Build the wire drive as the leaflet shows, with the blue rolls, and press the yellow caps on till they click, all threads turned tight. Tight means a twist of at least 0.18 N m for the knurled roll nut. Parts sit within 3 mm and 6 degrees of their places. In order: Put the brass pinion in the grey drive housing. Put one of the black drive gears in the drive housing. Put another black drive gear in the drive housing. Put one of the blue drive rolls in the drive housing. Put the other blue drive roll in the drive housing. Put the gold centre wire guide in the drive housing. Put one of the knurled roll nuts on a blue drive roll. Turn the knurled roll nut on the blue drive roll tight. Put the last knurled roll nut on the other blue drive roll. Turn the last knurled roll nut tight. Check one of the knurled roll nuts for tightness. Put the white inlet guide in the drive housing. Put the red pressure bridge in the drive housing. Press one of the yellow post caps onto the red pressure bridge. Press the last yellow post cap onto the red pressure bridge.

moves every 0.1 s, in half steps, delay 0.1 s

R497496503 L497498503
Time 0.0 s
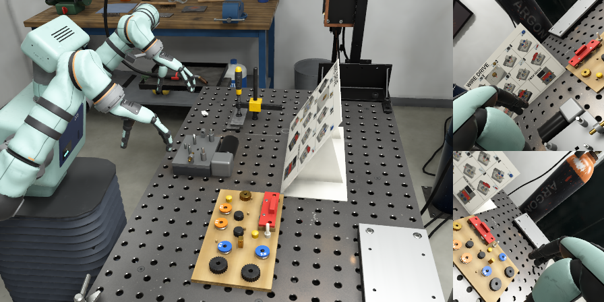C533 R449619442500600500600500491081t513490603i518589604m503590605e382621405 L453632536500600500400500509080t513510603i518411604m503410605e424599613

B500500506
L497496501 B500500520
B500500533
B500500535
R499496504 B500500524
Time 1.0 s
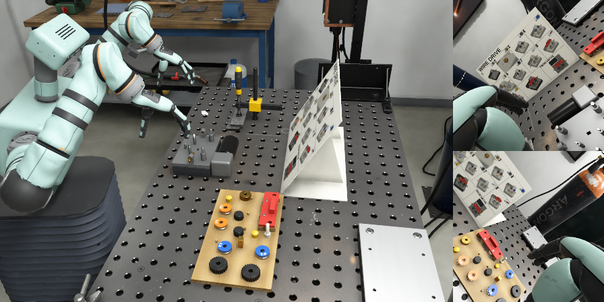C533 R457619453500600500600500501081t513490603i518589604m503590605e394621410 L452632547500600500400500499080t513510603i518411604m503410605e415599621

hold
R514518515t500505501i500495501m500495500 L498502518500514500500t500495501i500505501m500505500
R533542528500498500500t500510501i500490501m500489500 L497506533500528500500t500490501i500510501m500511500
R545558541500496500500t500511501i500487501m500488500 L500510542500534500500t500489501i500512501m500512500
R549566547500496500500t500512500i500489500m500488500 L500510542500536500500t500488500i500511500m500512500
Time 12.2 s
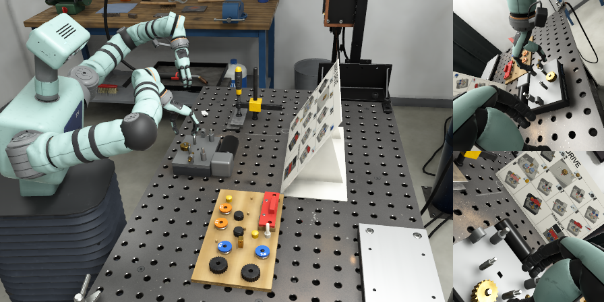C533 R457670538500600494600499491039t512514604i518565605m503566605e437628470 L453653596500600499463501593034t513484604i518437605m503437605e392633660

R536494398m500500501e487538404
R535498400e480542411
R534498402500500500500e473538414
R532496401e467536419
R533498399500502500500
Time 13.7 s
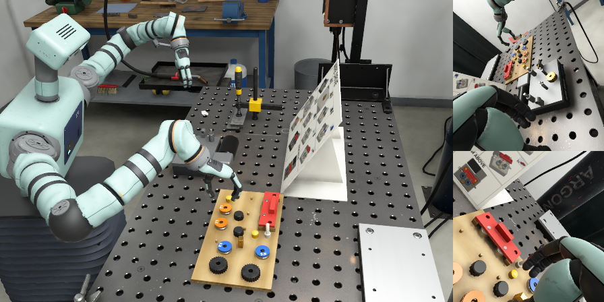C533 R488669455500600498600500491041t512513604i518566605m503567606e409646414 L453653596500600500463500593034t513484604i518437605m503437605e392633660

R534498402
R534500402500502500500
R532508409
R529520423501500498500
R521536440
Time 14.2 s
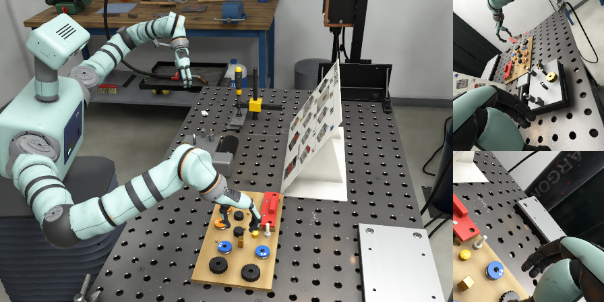C533 R498671429499600500600501490041t512513604i518566605m503567606e406647412 L453653596500600500463500593034t513484604i518437605m503437605e392633660

R516544455
R511544468
R508538477
R502522488
hold
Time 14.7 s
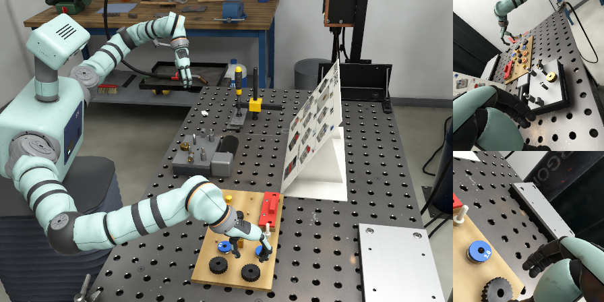C533 R502682418500600500600500490041t512513604i518566605m503567606e407653412 L453653595500600500463500593034t513484604i518437605m503437605e392633660

hold
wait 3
R499496502
R499496504
hold
hold
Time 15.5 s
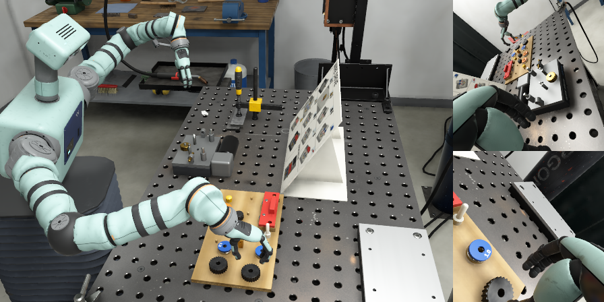C533 R502682418500600500600500490041t512513604i518566605m503567606e407653412 L453653595500600500463500593034t513484604i518437605m503437605e392633660

hold
R498514499t500494501i500505501m500505500
R499530497502500501500i500506501
R499536497
R498536499
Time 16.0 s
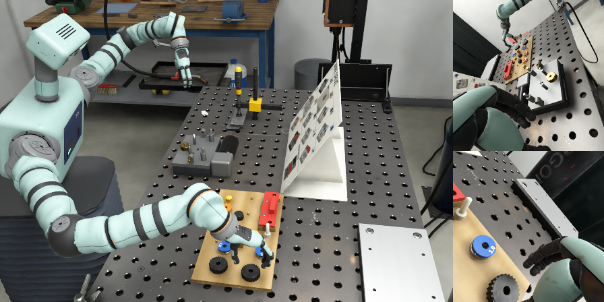C533 R502687418500600500600500490051t512508605i518571606m503571606e406655412 L453653596500600500463500593034t513484604i518437605m503437605e392633660

R497532501
R497528501
R497516501
hold
hold
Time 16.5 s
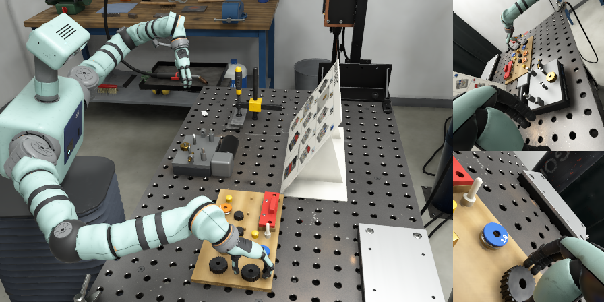C533 R502695418500600500600500490053t512507605i518572606m503571606e406659412 L453653595500600500463500593034t513484604i518437605m503437605e392633660

hold
Rt501503500i500498500m501495500
hold
Rt500503500m500495500
Rt500503500i500497500m500494500
Rt500504500m500494500
Ri500497500m500494500
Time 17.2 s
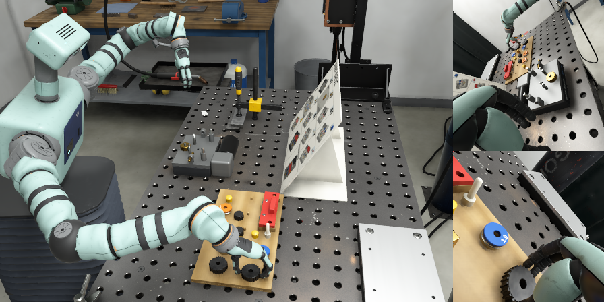C533 R502695418500600500600500490045t513510605i518570606m503565606e406659412 L453653595500600500463500593034t513484604i518437605m503437605e392633660

Rt500504500i500495500m500499500
Rt500504499
Rt500500499i500494499
Ri500493499
hold
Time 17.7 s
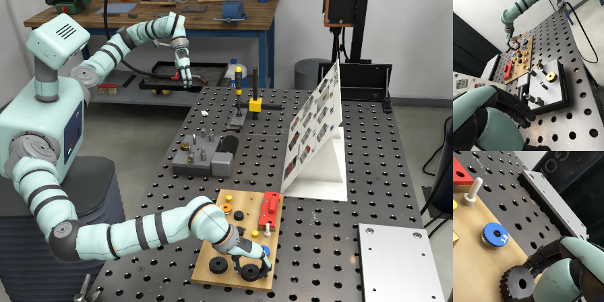C533 R502695418500600500600500490037t513514604i518563606m503563606e406659412 L453653595500600500463500593034t513484604i518437605m503437605e392633660

Rt500508500i500497500m500497499
Rt501517498i500494499m500494498
Rt502522496i500490498m500493498
R497486501i499489497
R497466501t502520495i499486496m500492498
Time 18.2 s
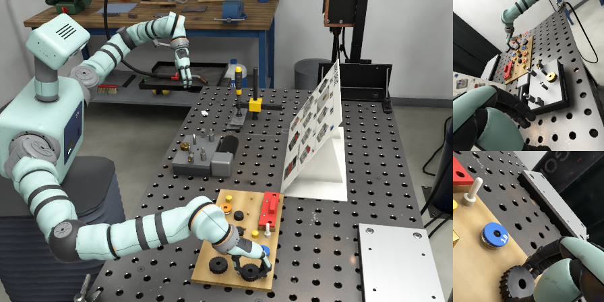C533 R502695418500600500600500490033t513515604i518561606m503560605e406659412 L453653595500600500463500593034t513484604i518437605m503437605e392633660

R494442513t501513498i499490498m500495499
R487422531
R482414547t501516497i500489498m501495499
R480414557t501518496i500488497m501494498
R478428571t502520495i499487496
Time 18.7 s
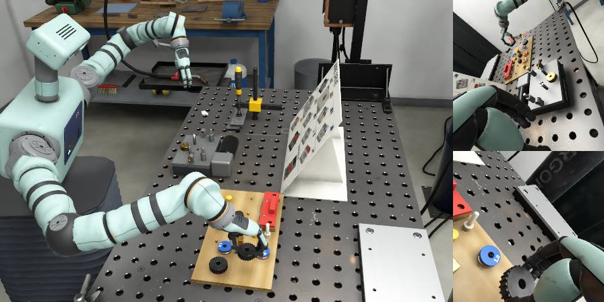C533 R500680424500600500600500490032t513515605i518561606m503560605e406652412 L453653595500600500463500593034t513484604i518437605m503437605e392633660

R472450586500502500500
R469472595i499487497
R467486601
R466492603502502501500
R466496603
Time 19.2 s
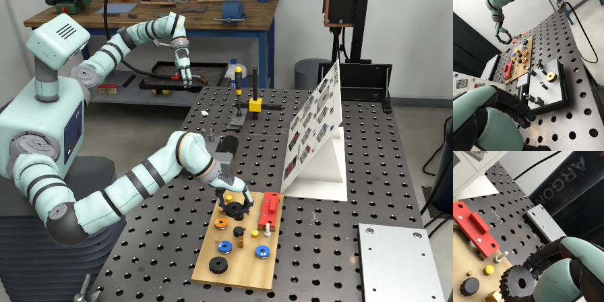C533 R493669447500600500599499489032t513516604i518561605m503560605e408647413 L453653596500600500463500593034t513484604i518437605m503437605e392633660

R466498603502502501500
R467496601500502500500
R466496603500502500500
R467496601
R467496601501502503500
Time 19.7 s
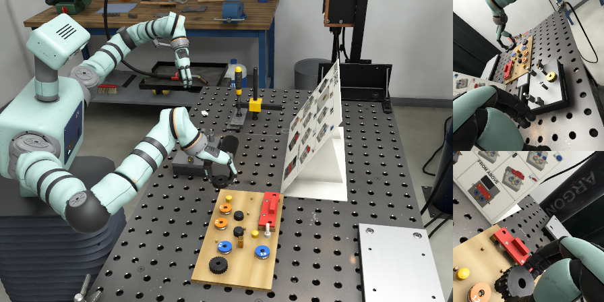C533 R485669475501600500599499486032t513516604i518561605m503560605e417645421 L453653596500600500463500593034t513484604i518437605m503437605e392633660

R467496601
R467496601500502500500
R466494598500502500500
R466494598502502501500e541484578
R466496598502502501500
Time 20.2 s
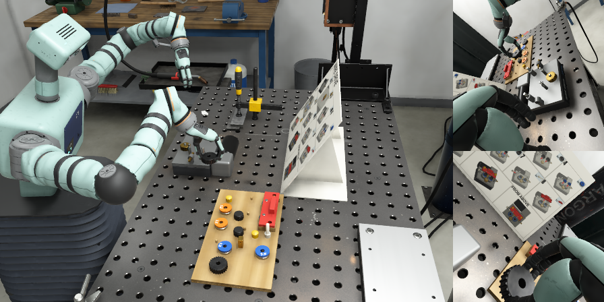C533 R476669504500600499599500484032t513516604i518561605m503560605e429639437 L453653596500600500463500593034t513484604i518437605m503437605e392633660

R468496599500502500500
R468496599500502500500
R466496598503502499500
R466496598503502499500e513484596
R470500587e508494585
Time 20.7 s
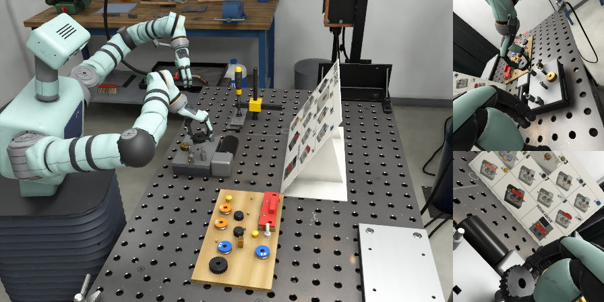C533 R468669532500600499598500482032t513516604i518561605m503560605e437631462 L453653596500600500463500593034t513484604i518437605m503437605e392633660

R475506565500502500500e504502567
R483512543e503510547
R490514524503500499500e502514526
R492510512
R494506504
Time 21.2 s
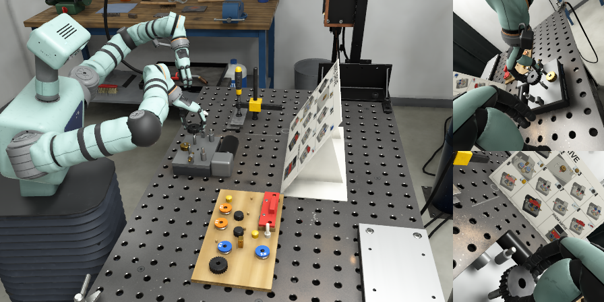C533 R462672549500600499598500480032t513516604i518561605m503560605e438630479 L453653596500600500463500593034t513484604i518437605m503437605e392632660

R497502501
hold
hold
R497496497
hold
hold
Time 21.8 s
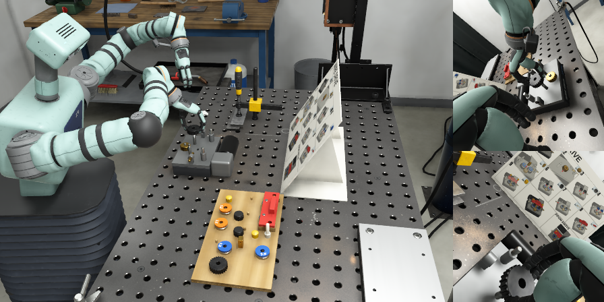C533 R462674550500600500598500480032t513516604i518561605m503560605e438631479 L453653596500600500463500593034t513484604i518437605m503437605e392632660

hold
R496496494
hold
hold
hold
R499502496
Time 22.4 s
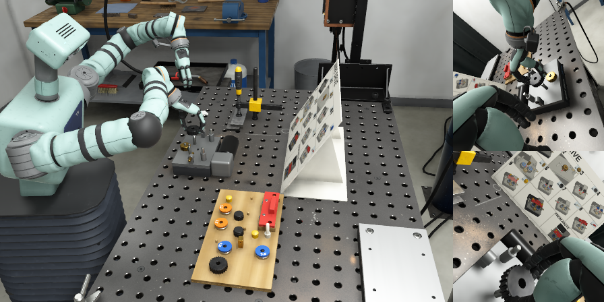C533 R462674549500600500598500480032t513516604i518561605m503560605e438631479 L453653596500600500463500593034t513484604i518437605m503437605e392632660

R499508496502500501500
R499510496
R499512497
R497510497
R496506499
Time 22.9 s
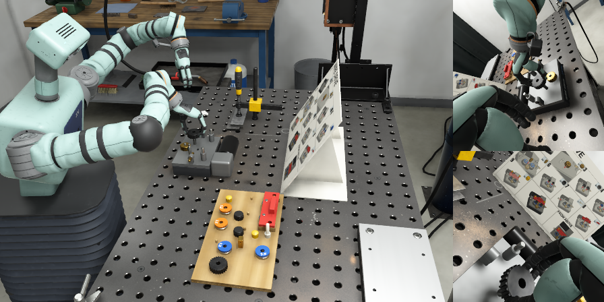C533 R462677549500600501598500480032t513516604i518561605m503560605e439634478 L453653596500600500463500593034t513484604i518437605m503437605e392632660

R498504499
R499504497
R497502497
hold
hold
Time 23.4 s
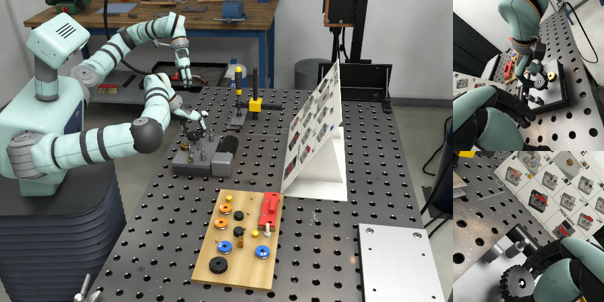C533 R462679549500600501598500480032t513516604i518561605m503560605e439635478 L453653596500600500463500593034t513484604i518437605m503437605e392632660

hold
R498508499
R496520499
R497524497
R499522497
R497512497
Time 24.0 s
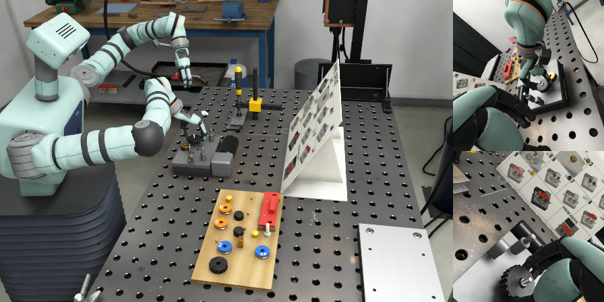C533 R462684549500600501598500480032t513516604i518561605m503560605e439638478 L453653596500600500463500593034t513484604i518437605m503437605e392632660

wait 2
Rt501515497i499489498m501495499
R498496499t500505499i499496499m500498499
Rt500499500i500501500m500501500
R499492497t500499500i500501500m500501500
R497474497t500499500i500502500m500502500
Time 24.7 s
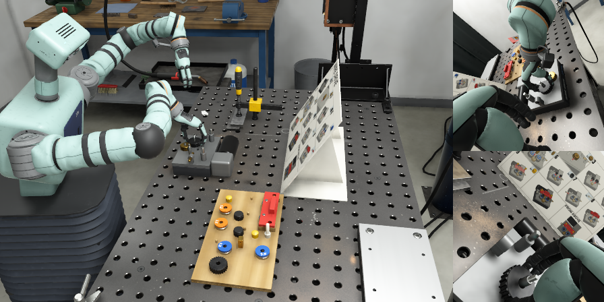C533 R462685549500600501598500480035t513514604i518563606m503561605e439639478 L453653596500600500463500593034t513484604i518437605m503437605e392632660

R497456497t500498500i500502500m500503500e499482497
R498438495t500495500i500506500m500506500e497472497
R501428485t500493500i500508500m500509500e495462490
R506444451m500508500e495474454
R511468415500498500500e495496422
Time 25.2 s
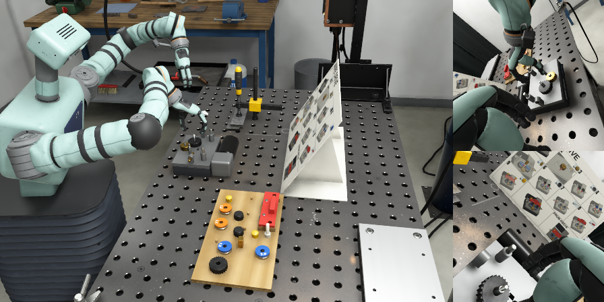C533 R462672546500600501598500480048t513509604i518570606m503569605e438631477 L453653596500600499463500593034t513484604i518437605m503437605e392633660

R515486395e491512404
R517496391500498500500e486524400
R516498393498496499500e479528404
R514498393e472530405
R515496391497498501500
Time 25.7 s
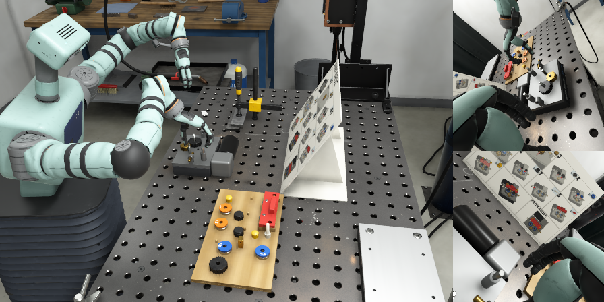C533 R467669518501600501599500483052t513507604i518572606m503572605e435634450 L453653596500600499463500593034t513484604i518437605m503437605e392633660

R517500391
R517498391500498500500
R516498393500498500500
R516498393498498499500e443526432
R516498393498498499500e443522440
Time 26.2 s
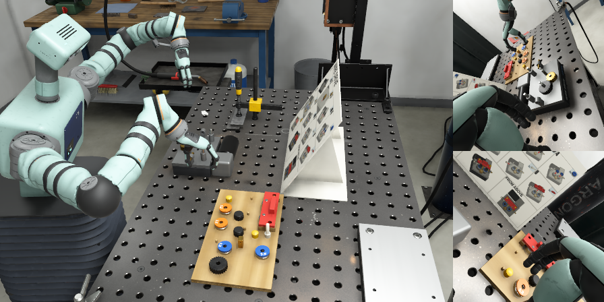C533 R472669488500600501599500485052t513507604i518572606m503572605e421640426 L453653596500600499463500593034t513484604i518437605m503437605e392633660

R514498393499498502500e441514445
R515498395499498502500
R515496395498498499500
R516496393498498499500
R516496393498498499500
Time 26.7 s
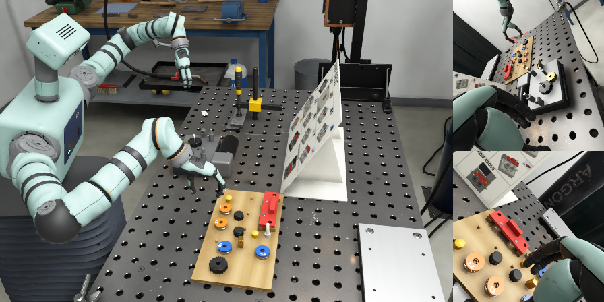C533 R477669459500600500599500488052t513507604i518572606m503572605e404643411 L453653596500600500463500593034t513484604i518437605m503437605e392633660

R515500395
R515510403500498500500
R513520414
R509532431499498497500
R505542449
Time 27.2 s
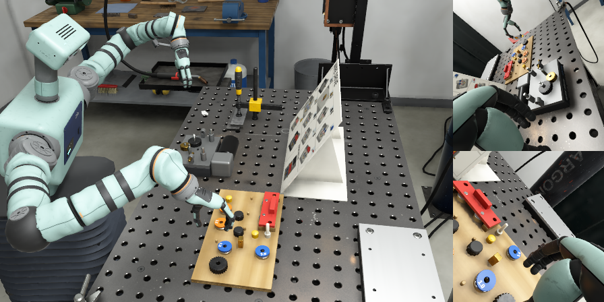C533 R482673432499600501599501490053t513507604i518572606m503572605e392642405 L453653595500600500463500593034t513484604i518437605m503437605e392633660

R502544463
R501540473
R500522487
R499506497
hold
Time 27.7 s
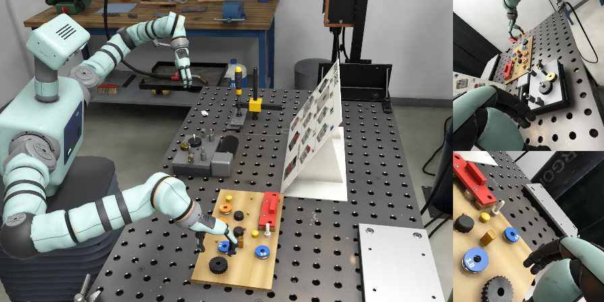C533 R483682424500600500600500490053t513507604i518572606m503572605e389645403 L453653595500600500463500593034t513484604i518437605m503437605e392633660

hold
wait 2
R497496503
R499496504
hold
hold
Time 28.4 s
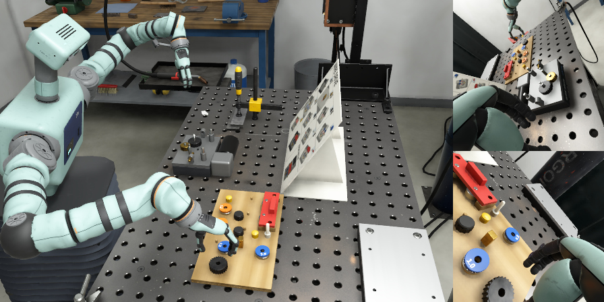C533 R483682425500600500600500490053t513507604i518572606m503572605e389645403 L453653595500600500463500593034t513484604i518437605m503437605e392633660

R497496501
hold
R498506499
R498522499
R498532499
R498536499499500502500
R498534499
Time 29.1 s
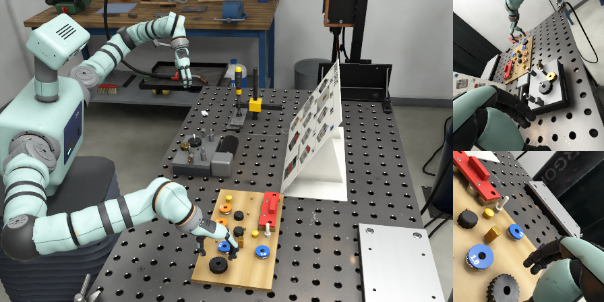C533 R483687425500600500600500490053t513507604i518572606m503572605e389647403 L453653596500600500463500593034t513484604i518437605m503437605e392633660

R498532499
R497524501
hold
hold
R498496499
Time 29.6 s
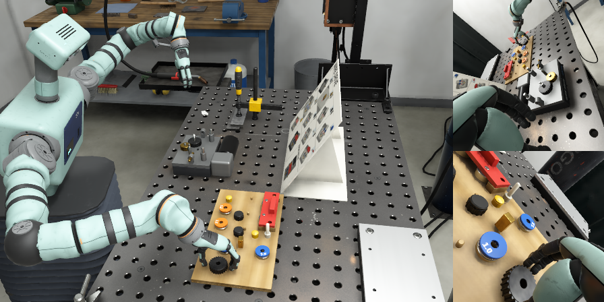C533 R483695425499600500600501490053t513507604i518572606m503572605e389650403 L453653595500600500463500593034t513484604i518437605m503437605e392633660

hold
Rt500506500i500496500m500495500
hold
Ri500495500m500495500
Rt500504500i500495500m500495500
Rt500504500i500495500m500495500
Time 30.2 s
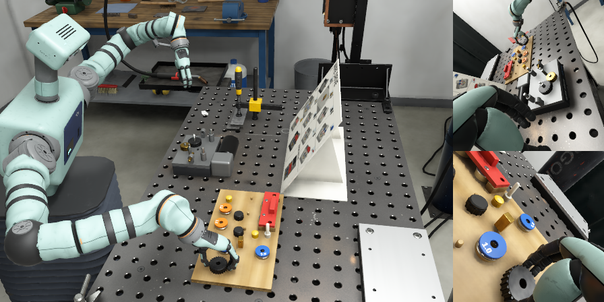C533 R483695424499600500600501490042t513512604i518567606m503567605e389650403 L453653595500600500463500593034t513484604i518437605m503437605e392633660

Rt500504500i500495500m500495500
Rt500499500m500495500
Ri499500500m500495500
Rt500504499i499497499m500499499
Rt500513498i500493498m500499499
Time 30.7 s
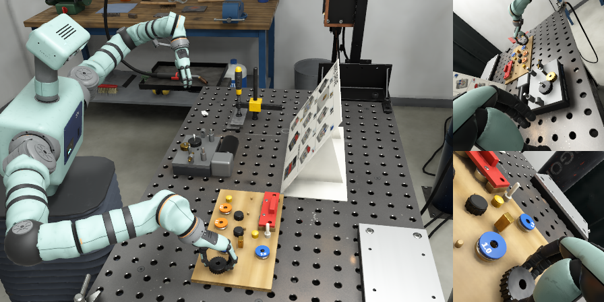C533 R483695424499600500600501490037t513512605i518563606m503560605e389650403 L453653595500600500463500593034t513484604i518437605m503437605e392633660

Rt501516497i500490498m500498499
hold
R497486501t501514498m500496499
R497466501i499490498m500495499
R495442513t501514498
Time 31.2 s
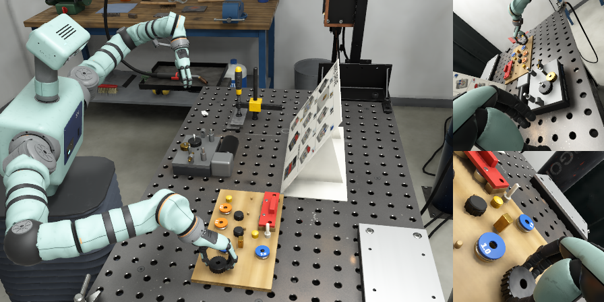C533 R483693424499600500600501490034t513515604i518562605m503561605e389650403 L453653595500600500463500593034t513484604i518437605m503437605e392633660

R491424531i499489498
R488414547t501517497i500488498
R484414558t501519496i500487497m501494498
R482428570500502500500
R481452586i499487497
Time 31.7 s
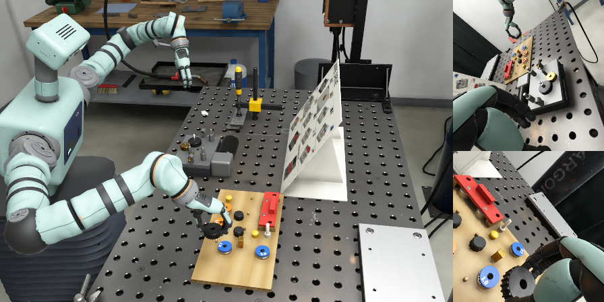C533 R480673436500600499599500490033t513515604i518562605m503561605e391643404 L453653595500600500463500593034t513484604i518437605m503437605e392633660

R477474596502502501500
R475486602
R475494602500502500500
R477496602500504500500
R477496602
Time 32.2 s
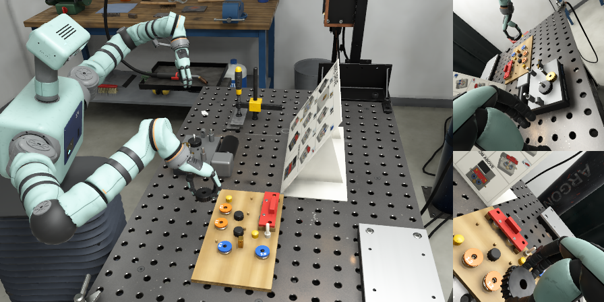C533 R475669463500600499599500487033t513515604i518562605m503561605e402642410 L453653596500600500463500593034t513484604i518437605m503437605e392633660

R475496602502502501500
R475496602
R475496602500502500500
R475496602501504498500t502519495
R475496602
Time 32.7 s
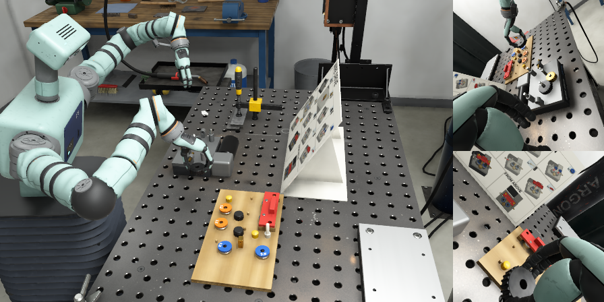C533 R469669491500600499599500485033t513515604i518562605m503561605e419640424 L453653596500600500463500593034t513484604i518437605m503437605e392633660

R475496602502502501500e553482580
R476496600502504501500e549482591
R474496599e541478595
R474496599500502500500e533476594
R478500588500502500500
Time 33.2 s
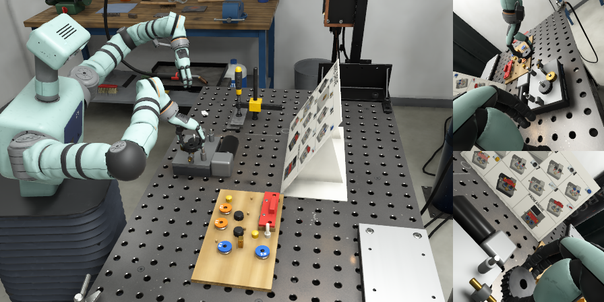C533 R462669520500600499598500482033t513515604i518562605m503561605e433632447 L453653596500600500463500593034t513484604i518437605m503437605e392633660

R483506568
R487514544503500499500
R490514522
R495512509
R497506503
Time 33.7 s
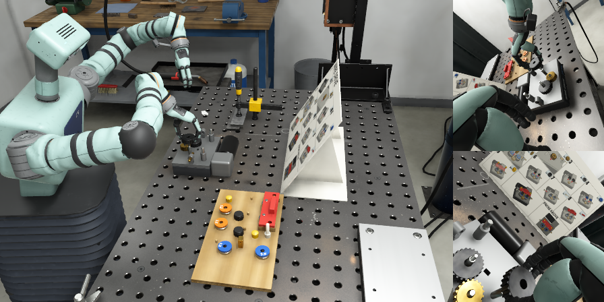C533 R459673534500600499598500481033t513515604i518562605m503561605e437630464 L453653596500600500463500593034t513484604i518437605m503437605e392633660

R497500501
hold
R496496499t503519496
hold
hold
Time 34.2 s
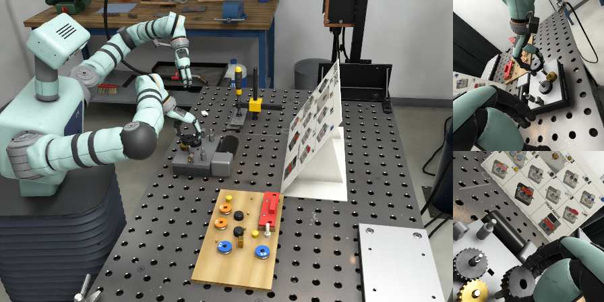C533 R459674535500600500598500481033t514515604i518562605m503561605e437630464 L453653596500600500463500593034t513484604i518437605m503437605e392633660

hold
hold
R498496495
hold
hold
hold
